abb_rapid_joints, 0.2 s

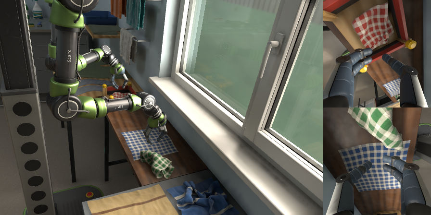R joints -10 -15 101 -11 -47 -161, 425 -174 83, 0 2 -100, -100 7 1, 24, tips 0 -20 145, 12 21 147, -12 21 147. L joints 39 -12 104 47 -77 105, 407 357 134, 14 -8 -99, 84 -51 17, 22, tips 0 20 146, 12 -19 146, -12 -19 147. Torso joints 779. Base. Camera -38 -1076 822, 41 77 -48, 90 -42 10
T_ROB_R: MoveAbsJ [-9.8,-15.0,101.0,-10.8,-47.4,-161.3], vmax, fine, tool0;
T_ROB_R: g_MoveTo 24.1;
T_ROB_R: Set_thumb [0.0,-20.5,145.0];
T_ROB_R: Set_index [11.5,20.8,146.6];
T_ROB_R: Set_middle [-11.5,20.6,146.6];
T_ROB_L: MoveAbsJ [39.1,-12.1,104.5,47.4,-76.5,104.6], vmax, fine, tool0;
T_ROB_L: g_MoveTo 22.2;
T_ROB_L: Set_thumb [0.0,20.1,145.6];
T_ROB_L: Set_index [11.5,-19.4,146.5];
T_ROB_L: Set_middle [-11.5,-19.0,146.8];
Set_torso [778.9];
Set_base [0.0,0.0,0.0];

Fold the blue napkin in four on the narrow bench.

T_ROB_R: MoveAbsJ [-10.3,-13.5,98.1,-11.3,-46.1,-162.2], vmax, fine, tool0;
T_ROB_R: g_MoveTo 27.3;
T_ROB_R: Set_thumb [0.0,-22.7,145.8];
T_ROB_R: Set_index [11.5,22.1,147.2];
T_ROB_R: Set_middle [-11.5,21.8,147.2];
T_ROB_L: MoveAbsJ [36.9,-10.0,105.3,45.2,-83.3,103.8], vmax, fine, tool0;
T_ROB_L: g_MoveTo 21.6;
T_ROB_L: Set_thumb [0.0,20.1,145.7];
T_ROB_L: Set_index [11.5,-19.5,146.4];
T_ROB_L: Set_middle [-11.5,-19.9,146.9];
Set_base [0.1,-0.1,0.0];
